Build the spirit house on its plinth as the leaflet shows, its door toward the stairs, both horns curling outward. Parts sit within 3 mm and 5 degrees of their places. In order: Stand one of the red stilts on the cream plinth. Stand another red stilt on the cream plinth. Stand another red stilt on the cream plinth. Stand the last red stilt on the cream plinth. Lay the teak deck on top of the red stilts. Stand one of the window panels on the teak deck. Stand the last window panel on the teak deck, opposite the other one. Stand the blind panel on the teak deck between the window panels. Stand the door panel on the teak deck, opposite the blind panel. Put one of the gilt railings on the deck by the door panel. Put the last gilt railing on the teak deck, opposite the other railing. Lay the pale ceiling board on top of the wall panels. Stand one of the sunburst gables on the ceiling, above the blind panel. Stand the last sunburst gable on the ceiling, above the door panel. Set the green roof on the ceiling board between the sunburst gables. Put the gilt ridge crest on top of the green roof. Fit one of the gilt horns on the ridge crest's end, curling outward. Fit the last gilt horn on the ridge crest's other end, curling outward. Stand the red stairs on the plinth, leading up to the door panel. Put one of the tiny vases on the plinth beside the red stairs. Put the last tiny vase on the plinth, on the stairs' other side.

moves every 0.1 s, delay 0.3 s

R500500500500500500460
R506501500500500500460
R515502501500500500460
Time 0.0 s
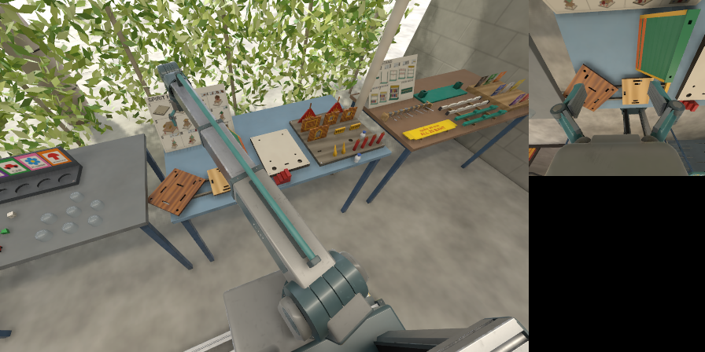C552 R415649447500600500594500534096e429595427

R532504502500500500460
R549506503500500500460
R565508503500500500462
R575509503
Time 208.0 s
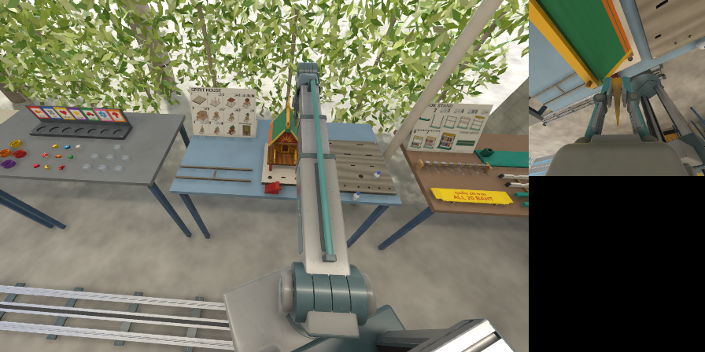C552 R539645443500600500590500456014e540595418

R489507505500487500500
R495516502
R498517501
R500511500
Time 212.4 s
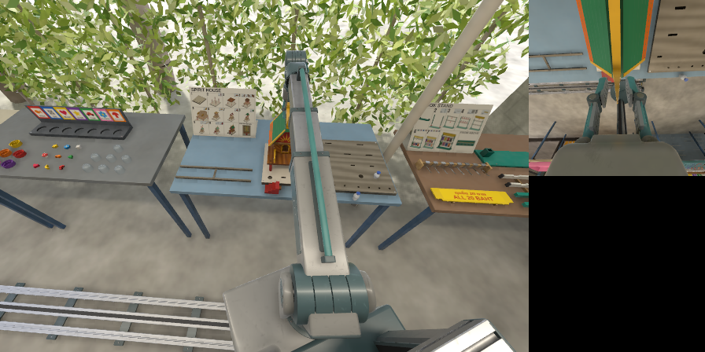C552 R529639447500600500600500492029e530586423

R489502470490467483500
R488504468488465482500
R488504467486465482500
R489504467485465482500
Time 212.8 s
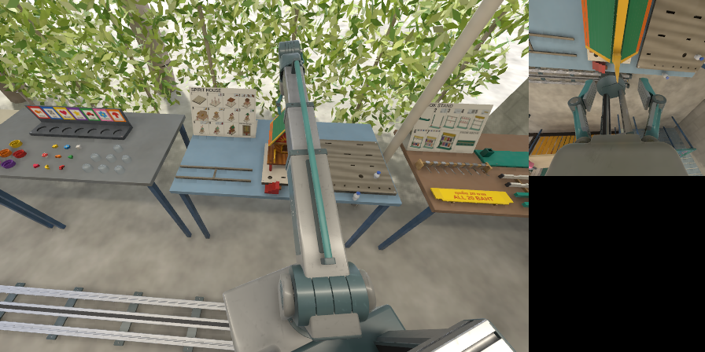C552 R528631442511599495598490514068e523581420

R489504467484465482500
R488504467483465482500
R487504467483466482500
R488503467483467482500
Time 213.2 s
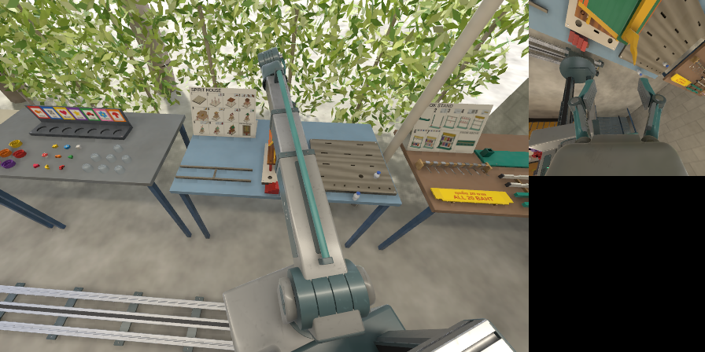C552 R524632432532594491584477549068e508585412

R488503468483469483500
R490503473485474485500
R492503479487479488500
R494506483489483489500
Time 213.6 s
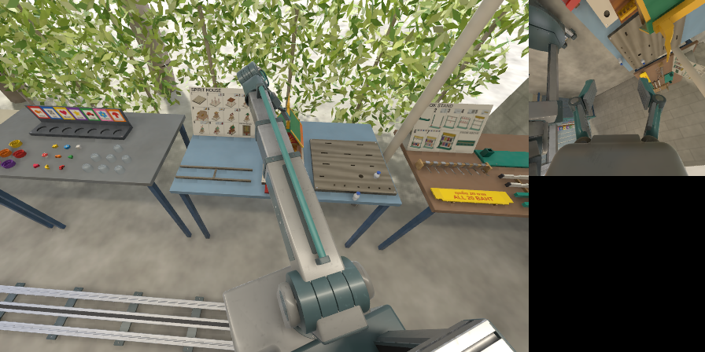C552 R520633420557582492547476585068e494592401

R494511483488485489500
R494526484488489490500
R495544487488494492500
R497562492491498495500
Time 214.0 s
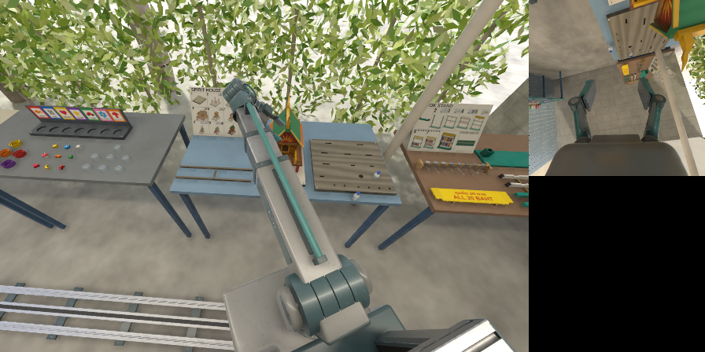C552 R517634412571571497518486597068e485598390

R498573496494500497500
R499579498
R499581499
R500582500
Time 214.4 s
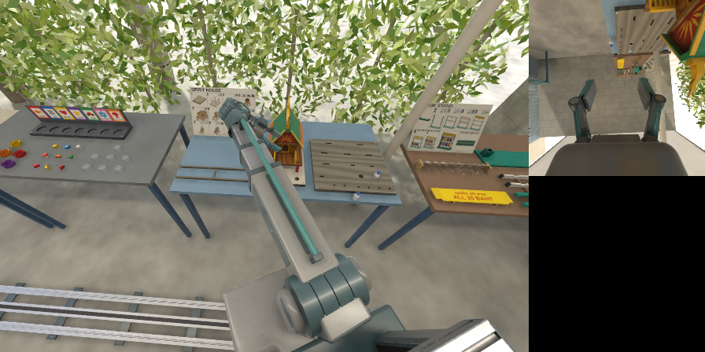C552 R515647407578562496507498600068e481613387

R500581500
R500580500
R499579500
R499571500
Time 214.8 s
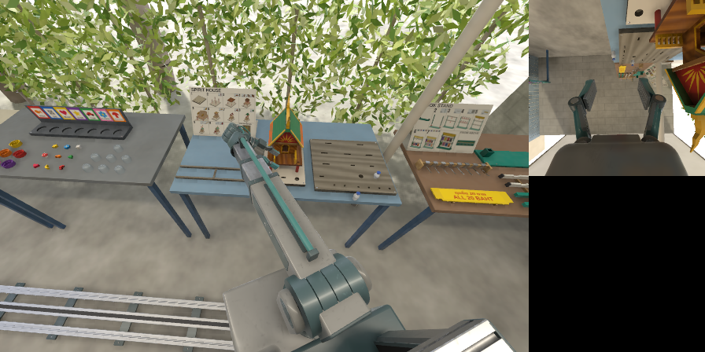C552 R515670406579561494507500600068e480636387

R500560500
R500543499
R500529499
R500516500
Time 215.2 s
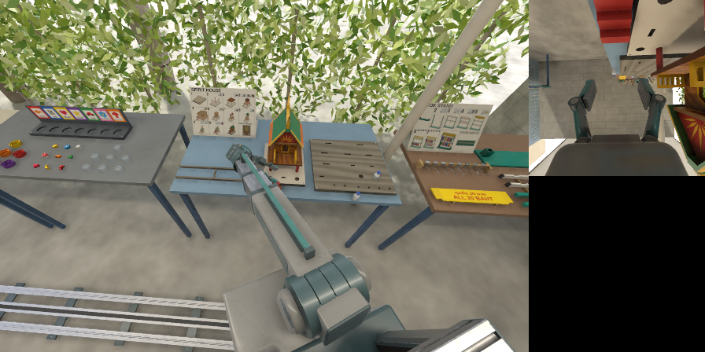C552 R515700406579561494507500600068e480659388

hold
R500502500
hold
hold
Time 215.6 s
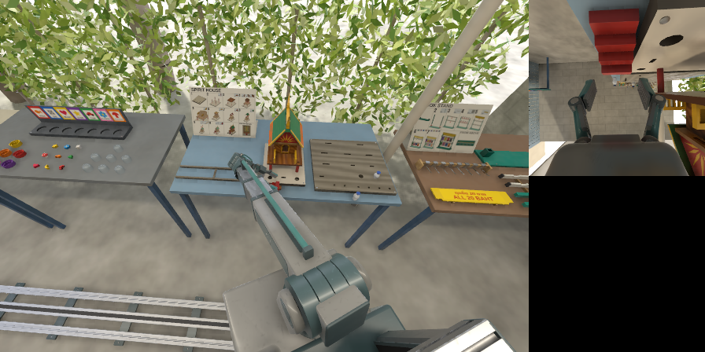C552 R515712406579561494507500600068e480669388

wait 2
R500506500
R499511500
R499517500
R499518500
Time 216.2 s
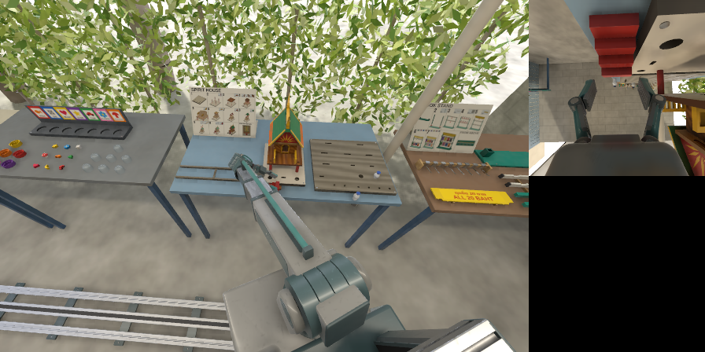C552 R515713406579562494507500600068e480670388

R500516500
R500513500
hold
R500504500500501500460
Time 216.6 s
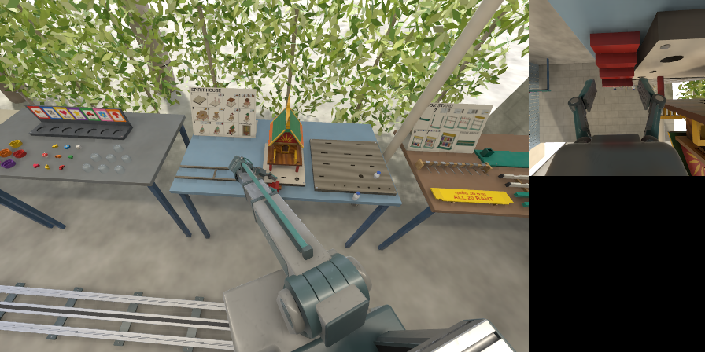C552 R515718406579561494508500600068e479674388

R500501500500501500460
R500500500500500500460
hold
R500500500500500500460
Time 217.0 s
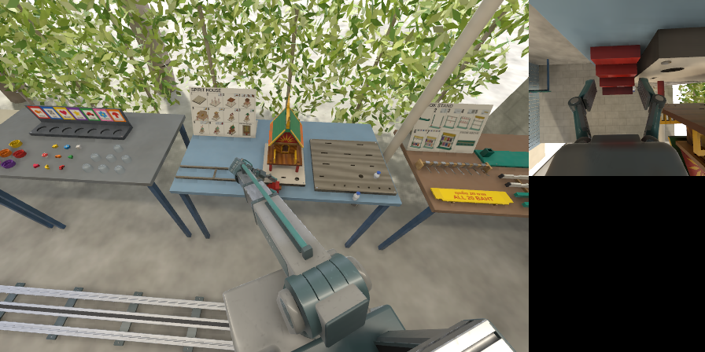C552 R515721406579561494508500600068e479677389

R500500500500500500460
R500500500500500500490
R500500500500500500490
R500498500500500500490
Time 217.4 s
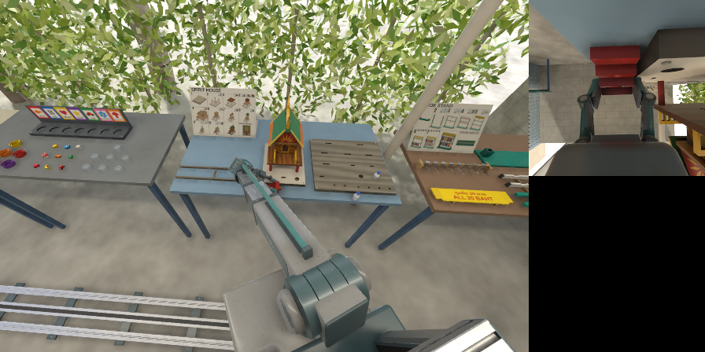C552 R515721406579561494508500600050e479677389

R500490500
R500478500
R501461500501501501500
R501448501502502502500
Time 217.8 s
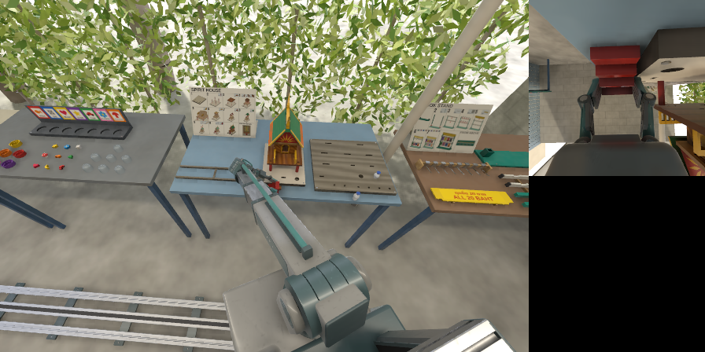C552 R515721406579561494508500600049e479677389

R503450502506506505500
R504461503511510509500
R506479505517516515500
R508491507522521519500
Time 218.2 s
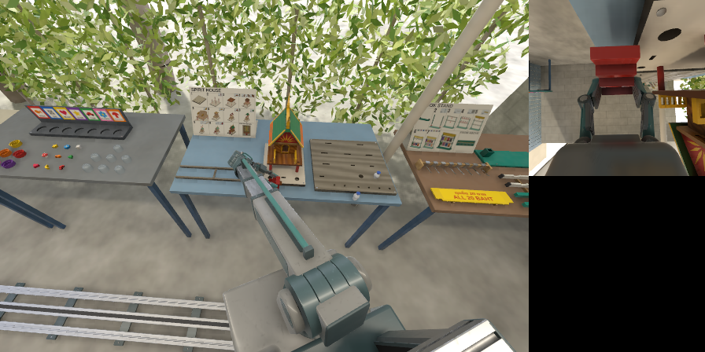C552 R515708406577563493509499600049e480667388

R509499508526524522500
R509501509527525523500
R509501509528525524500
R509500510528525524500
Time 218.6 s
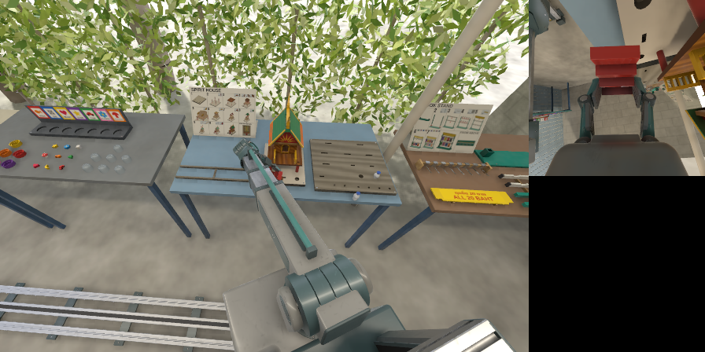C552 R517700408564577494530483594049e487652389

R509500510528526524500
R509500510527526524500
R509500510527525524500
R510500510528525523500
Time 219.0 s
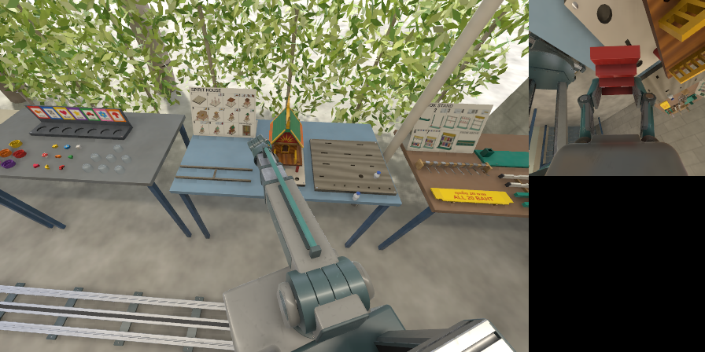C552 R520701411540591506562468572049e501645385

R510499510528525523500
R510499510528525523500
R510499510527525523500
R510500509526524522500
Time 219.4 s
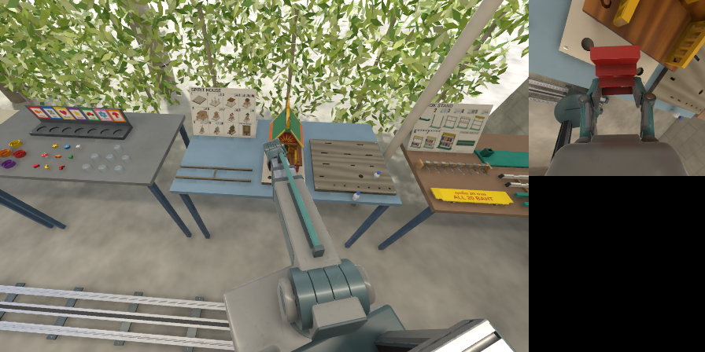C552 R523701415519594527588471539049e515643377

R509506507522520519500
R506514505517515514500
R504527504510509509500
R502536502
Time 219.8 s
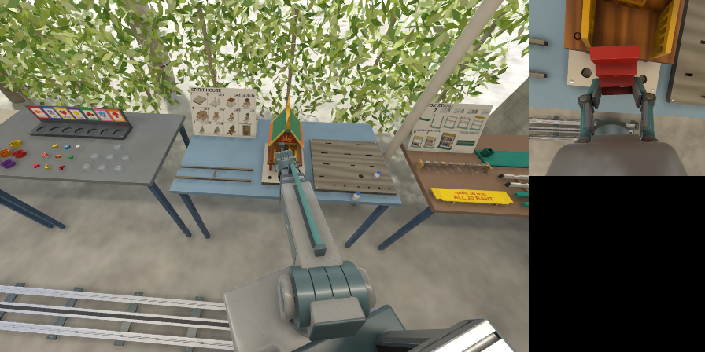C552 R526701418507585552599489505049e524646366

R500534501
R500525500
R499514499
hold
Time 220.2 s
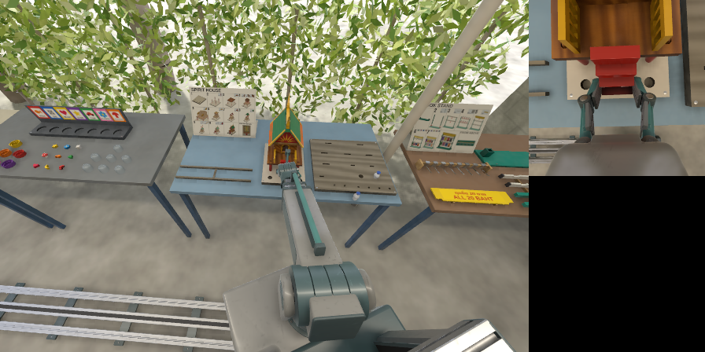C552 R528708420504579561600500493049e527655361

R500502500
hold
hold
hold
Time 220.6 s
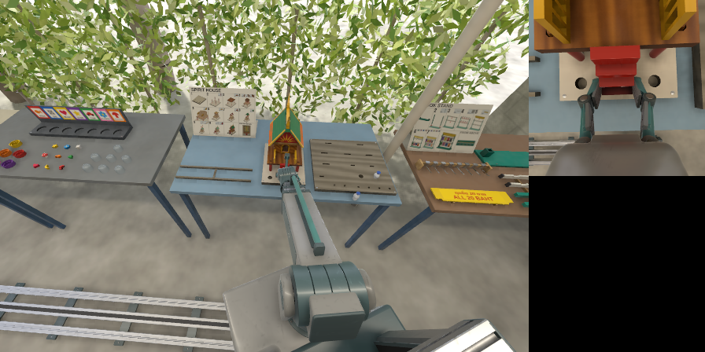C552 R528715419504579561600500493049e527661361

hold
R500500500
R500501502500501499500
R500503503
R500504503499501499500
R500505502
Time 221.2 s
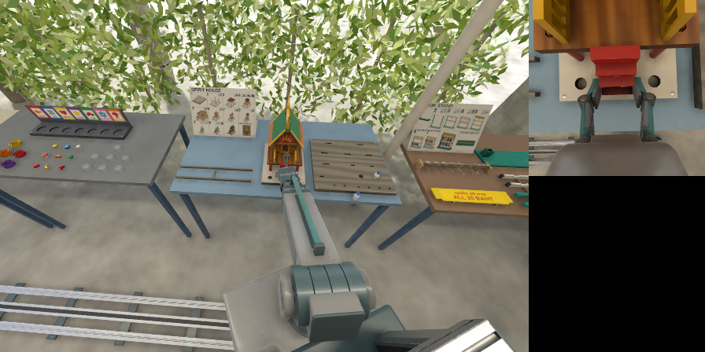C552 R528715420504579561600500493049e527661362

R500506500
R500506500
R500506500
R500506500
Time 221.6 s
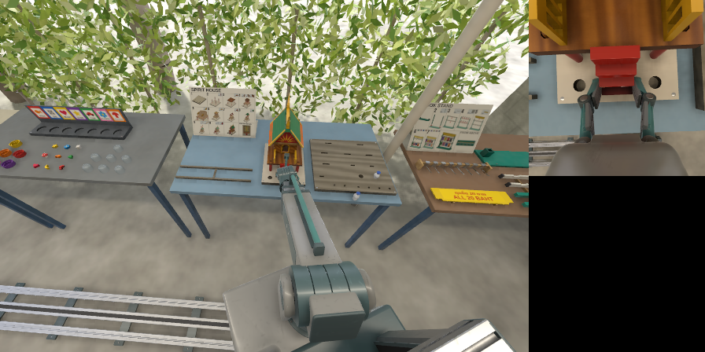C552 R528717420506580560600499492049e526662363

R501506500
R501505500
hold
R500502500
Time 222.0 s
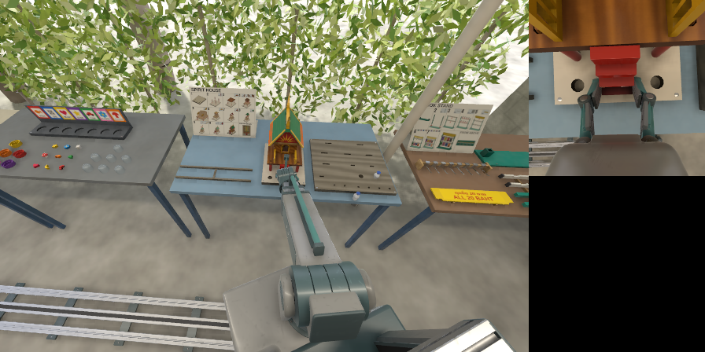C552 R528718420506580560600499492049e526663363

hold
hold
R500500500500500500500
hold
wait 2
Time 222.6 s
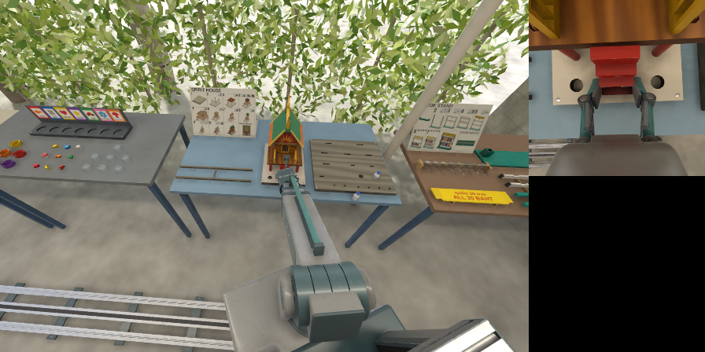C552 R528719421505579561600499492049e526664363

R500500500500500500515
hold
hold
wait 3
R500497500
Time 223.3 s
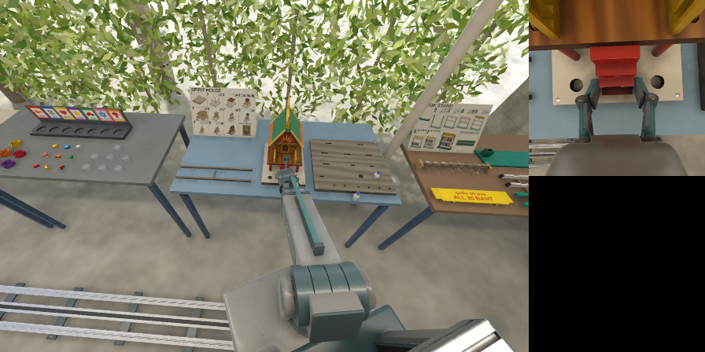C552 R528719420505579561600499492055e526664363

R500490500
R500479500
R500463500499500500500
R503454500499500500484
R512456500499500500500
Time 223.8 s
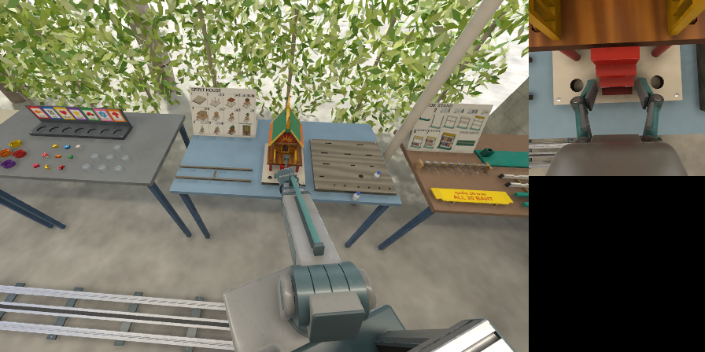C552 R528719420505579561600499492065e526663363

R527467501498500500500
R547484502496500500500
R565497503494500500500
R577504503493500501500
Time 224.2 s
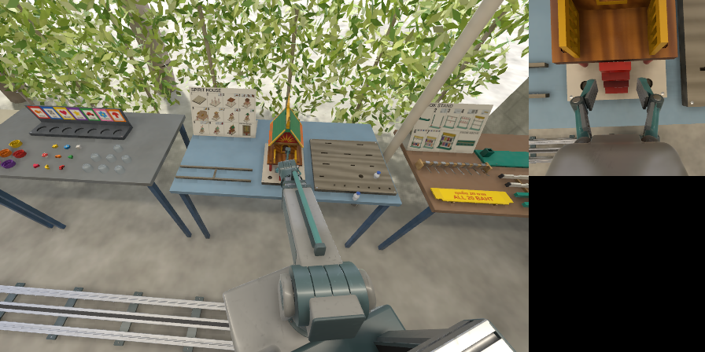C552 R529705420505580560600499492064e527652362

R582506503493500501500
R584507503493500501500
R585508502493500500500
R585508503493500500500
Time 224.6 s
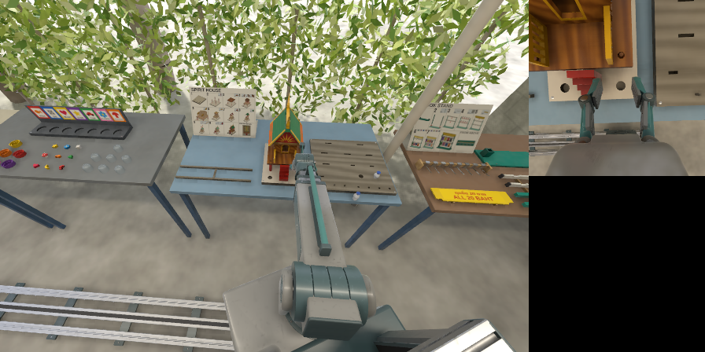C552 R548701421505583555600499493049e543648366

R585507503493500500500
R584507503493501500500
R584507503492501500500
R584507502492500500500
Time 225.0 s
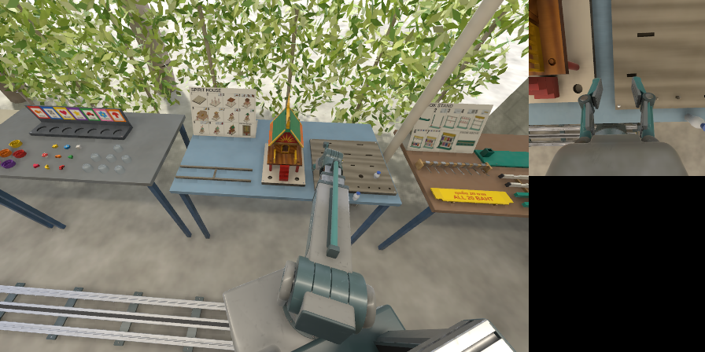C552 R573704422503587549600500493049e567648371

R585507502492500500500
R585507503493500500500
R584507503493500500500
R584507503493500500500
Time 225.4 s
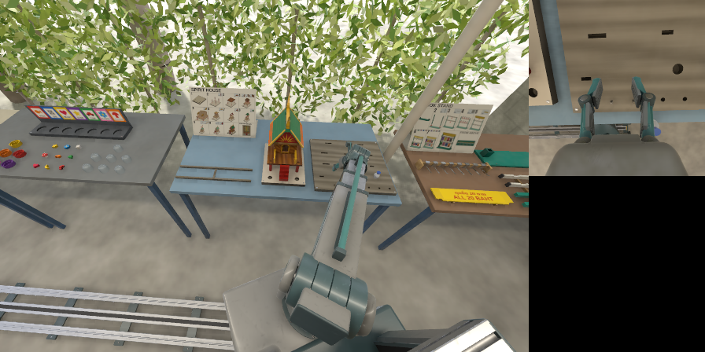C552 R601706423503591542600500493049e592649378

R580507502492500500500
R570506502493500500500
R556505502495500500500
R539503501497501500500
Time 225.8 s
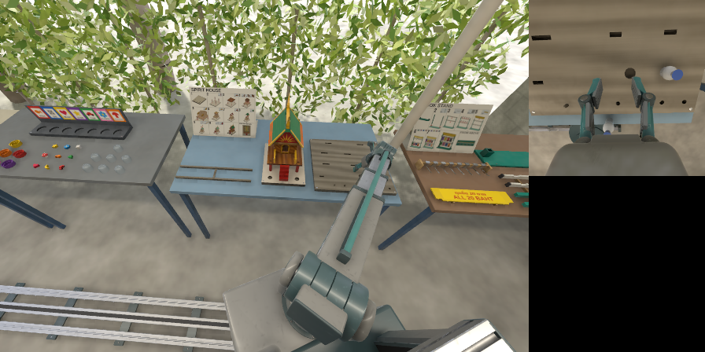C552 R633709424502594533600500494049e618650385

R524502501498501500500
R512501500
hold
hold
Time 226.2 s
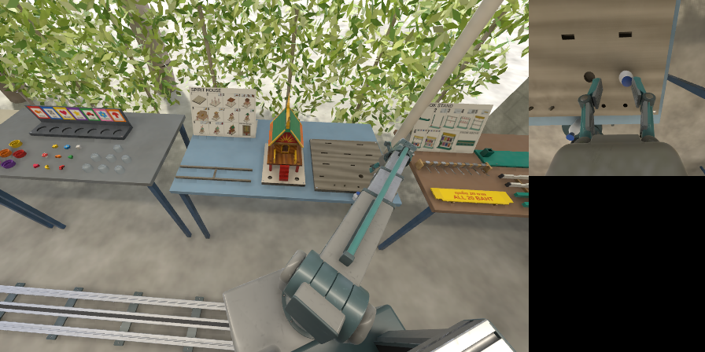C552 R653710424501596527600500494049e637651390

hold
hold
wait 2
R500507500
R500515501
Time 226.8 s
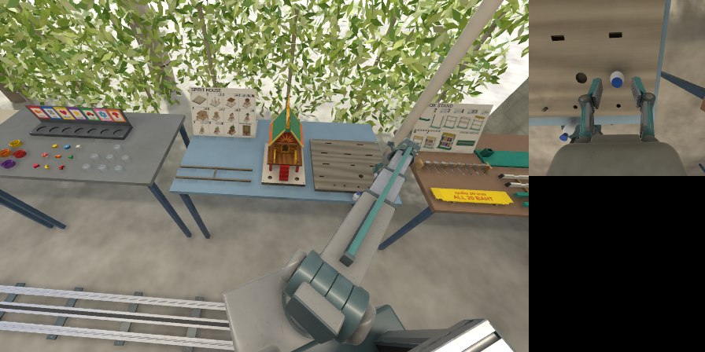C552 R657711425502597526600500493049e640651391

R500522501
R500524501
R500522500
R500517500
hold
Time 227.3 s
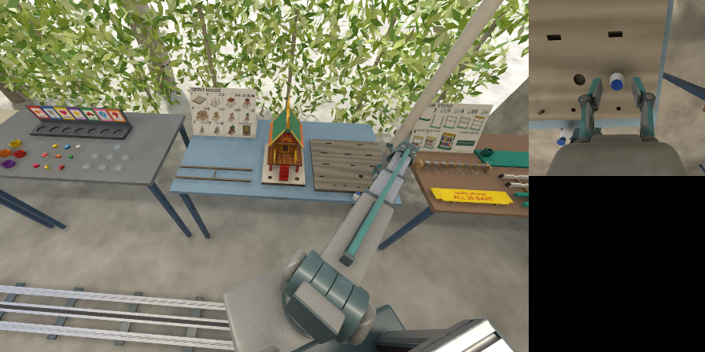C552 R657713425502597526600500493049e640655392

R500505500500499500477
hold
hold
hold
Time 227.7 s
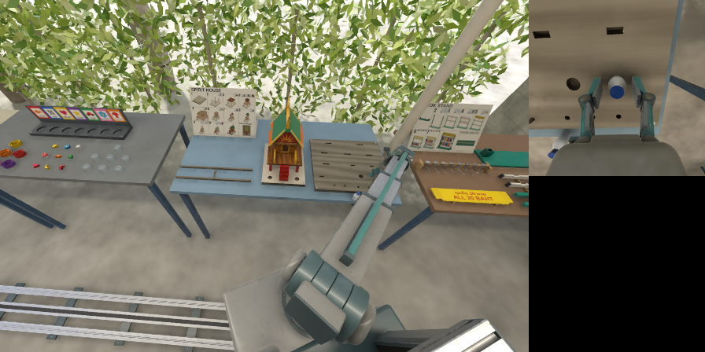C552 R657720425502597526600500493049e640660392

hold
hold
R500499500
R500495500
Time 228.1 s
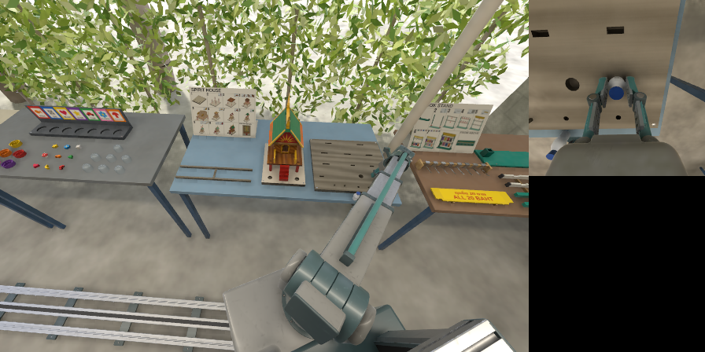C552 R657721425501597526600500494029e640661392

R500489500
R500481500
R500472500
R500456500
R497441500
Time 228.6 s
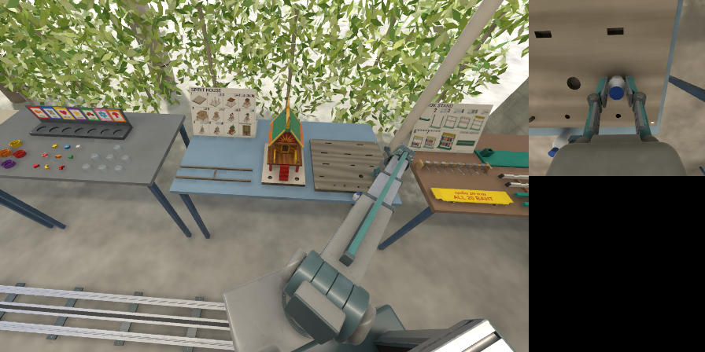C552 R657720425501597526600500494028e640659392

R486435499
R472439499
R451456499
R434474500
